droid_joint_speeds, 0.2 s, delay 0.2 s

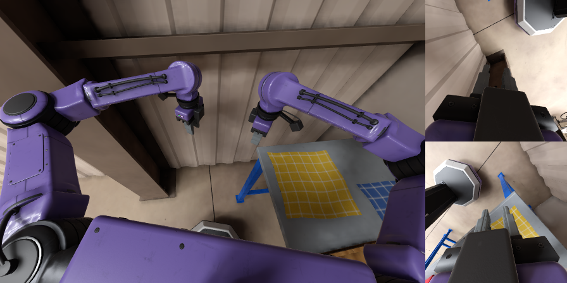R joints 92 38 96 107 -46 -119 39, 461 -100 151, 0 0 -100, 94 -34 0, 28. L joints 100 44 87 108 -46 -112 -10, 472 140 152, 0 0 -100, -94 34 0, 28. Torso joints 746. Base. Head 9 56. Camera 122 11 600, 55 8 -83, 15 -99 0

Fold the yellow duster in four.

[0.03, 0.02, -0.01, 0.04, 0.01, 0.01, 0.06, 0.70, 0.01, 0.01, 0.00, 0.03, 0.00, 0.00, 0.02, 0.70, 0.000, 0.001, 0.000, -0.55, 0.00, 0.00]
